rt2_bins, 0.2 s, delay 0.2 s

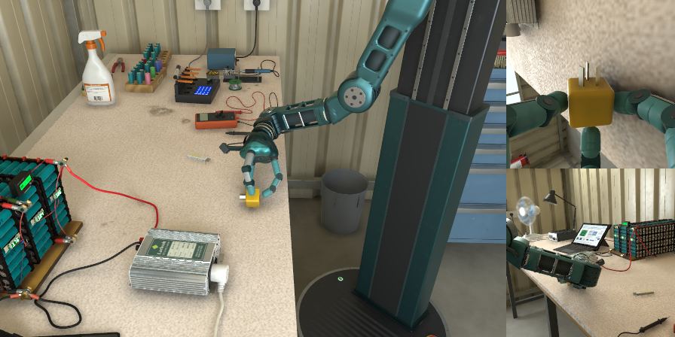R 380 -184 34, 56 55 -62, -73 -2 -68, 35, tips 0 -30 153, 25 15 152, -15 9 149. Camera 1026 478 687, -58 -61 -53, -73 69 0

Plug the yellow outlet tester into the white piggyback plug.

0 125 126 131 128 128 128 176 128 124 128 132 130 128 123 132 130
